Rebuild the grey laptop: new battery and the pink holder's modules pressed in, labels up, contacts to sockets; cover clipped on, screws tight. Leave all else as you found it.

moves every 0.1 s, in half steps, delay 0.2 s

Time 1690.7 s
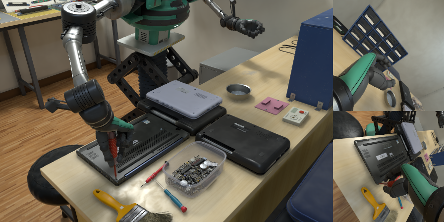C531 R463624396503597476536521591010t515532624i524558625m506556625r490544556l478542551e438553460 L590595575479500402402500521042t515482624i523425626m506425625r490460566l479461560e535562691

R501506498503588500500
R501506498501580498500
R501504498501566498500
R498504499501546498500
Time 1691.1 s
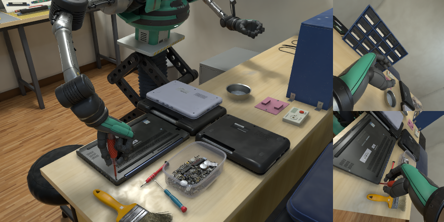C531 R463624396488597479582522553010t515532624i524558625m506556625r490544556l478542551e431544463 L590595575479500402402500521042t515482624i523425626m506425625r490460566l479461560e535562691

R500504500500522500500
R500504500500506500500
hold
Rt503517494i498491496
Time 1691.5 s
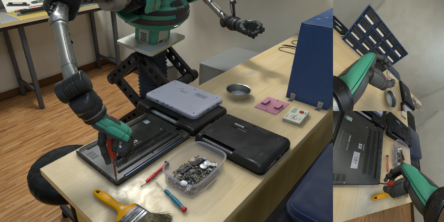C531 R463624395483597483593521529010t515532624i524558625m506556625r490544556l478542551e428537465 L590594575478500402402500522042t515482624i523425626m506425625r490460566l479461560e535562691

R500506500500508500500
R500506500500524500500
R501506498502540501500
R501506498503554500500
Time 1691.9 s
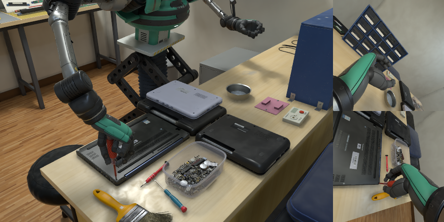C531 R463624395483597483595521525010t516533624i524558625m506556625r490544556l478542551e428537465 L590594575478500402402500522042t515482624i523425626m506425625r490460566l479461560e535562691

R503506497503570500500
R500506497502582501500
R500506497500588500500
R500506497500588500500
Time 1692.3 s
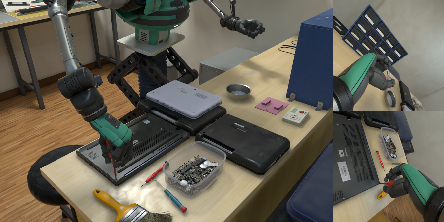C531 R463624395477597493596522483010t516532624i524558625m506556625r490544556l478542551e427532467 L590594575479500402402500521042t515482624i523425626m506425625r490460566l479461560e535562691

R498506499500580500500
R498508499500566500500
R500508500501546498500
R502508501501522498500
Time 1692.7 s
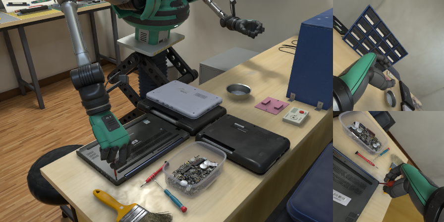C531 R463624395477597506570521432010t516533624i524558625m506556625r490544556l478542551e433520468 L590594575479500402402500521042t515482624i523425626m506425625r490460566l479461560e535562691

hold
hold
hold
R500496503
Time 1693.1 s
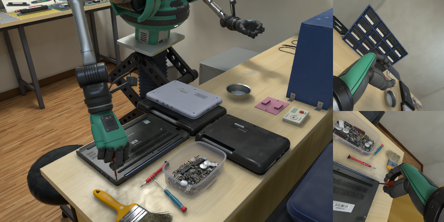C531 R463624394478597510559521422010t516532624i524558625m506556625r490544556l478542551e439515467 L590594575479500402402500521042t515482624i523425626m506425625r490460566l479461560e535562691

R499484502502494501500
R500484500500460500500
R503490503498422499500
R503500505498398499500
R501500506500390500500
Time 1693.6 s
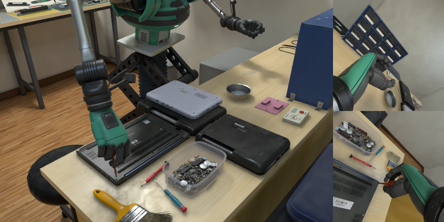C531 R463622394477597508567522429010t516533624i524558625m506556625r490544556l478542551e436516468 L590595575479500402402500521042t515482624i523425626m506425625r490460566l479461560e535562691

R499500504500388500500
R499500504500388500500
R497500503498388499500
R495498503500388500500
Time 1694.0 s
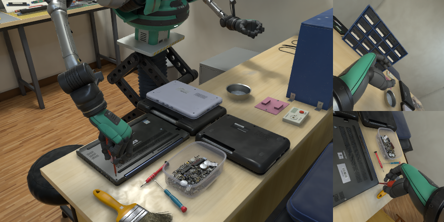C531 R463622395478597490598522496010t516533624i524558625m506556625r490544556l478542551e427531468 L590594575478500402402500522042t515482624i523425626m506425625r490460566l479461560e535562691

R493500502500388500500
R492500501499388502500t501517494
R492500501499390502500
R492500501500390503500
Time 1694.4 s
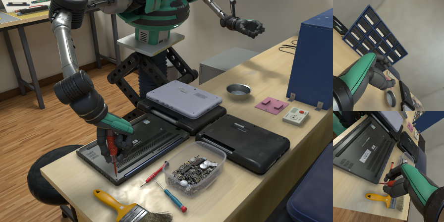C531 R464621395494597477570521569010t516533624i524558625m506556625r490544556l478542551e432545463 L590594575479500402402500521042t515482624i523425626m506425625r490460566l479461560e535562691

R493500499500390503500
R493500497497388503500
R493500497497388503500
R493500497499388504500
